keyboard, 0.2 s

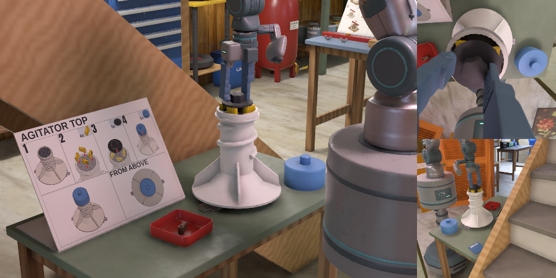R 92 487 1716, -1 100 0, 89 0 45, 47. Base. Camera 778, 0 34 94, 100 0 0

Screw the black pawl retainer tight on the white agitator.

> d1 s5 e13 x40
